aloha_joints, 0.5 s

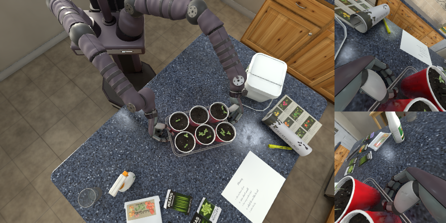R joints -36 82 -9 42 139 -23 -42, 742 351 32, 38 79 -48, 65 -59 -47, 11, tips 15 23 140, 24 50 141, 6 49 141, -9 33 70, -22 32 63. L joints 55 51 24 54 10 30 34, 680 662 34, 65 -59 -48, -37 -80 47, 11, tips 15 -26 140, 24 -52 142, 7 -51 140, -9 -32 70, -22 -32 63. Torso joints 579. Camera 877 297 834, -32 6 -94, 6 100 4
[0.968, 0.895, 0.418, 0.946, 0.173, 0.532, 0.596, 0.10, 0.015, -0.026, 0.140, 0.024, -0.052, 0.142, 0.007, -0.051, 0.140, -0.009, -0.032, 0.070, -0.022, -0.032, 0.063, -0.630, 1.437, -0.151, 0.739, 2.424, -0.407, -0.726, 0.10, 0.015, 0.023, 0.140, 0.024, 0.050, 0.141, 0.006, 0.049, 0.141, -0.009, 0.033, 0.070, -0.022, 0.032, 0.063, 0.579]

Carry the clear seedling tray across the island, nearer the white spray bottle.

[0.968, 0.895, 0.420, 0.948, 0.173, 0.532, 0.595, 0.00, 0.020, -0.068, 0.121, 0.019, -0.032, 0.130, 0.005, -0.031, 0.128, -0.009, -0.033, 0.063, -0.022, -0.033, 0.057, -0.631, 1.437, -0.150, 0.739, 2.424, -0.404, -0.727, 0.00, 0.019, 0.067, 0.122, 0.019, 0.030, 0.129, 0.005, 0.030, 0.128, -0.009, 0.034, 0.063, -0.022, 0.032, 0.058, 0.579]
